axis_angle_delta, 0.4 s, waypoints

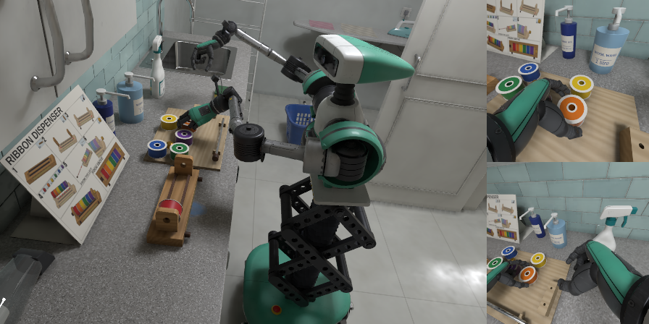R 553 -413 1114, -1 64 -77, 100 1 0, 22, tips 15 21 125, 15 73 125, 6 43 74, -10 40 66, -21 39 60. L 557 -211 961, 36 -44 -82, -77 -63 0, 80, tips 15 1 125, 24 -94 126, 6 -95 126, -10 -40 66, -21 -39 60. Base. Camera 366 1059 1725, -3 -81 -59, -99 -5 13

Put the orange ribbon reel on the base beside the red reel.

right position: 0.0 0.1 -0.1; rotation: 0.31 -0.38 0.87 0.2; gripper: 2.2; thumb: 0.0 -0.1 0.0; index: 0.0 0.0 0.0; middle: 0.0 0.0 0.0; ring: 0.0 0.0 0.0; little: 0.0 0.0 0.0
left position: 0.0 0.0 -0.8; gripper: 7.9; thumb: 0.0 -0.2 0.0; index: 0.0 0.3 0.0; middle: 0.0 0.3 0.0; ring: 0.0 0.0 -0.1; little: 0.0 -0.1 0.0
base: 0.0 0.0 0.0
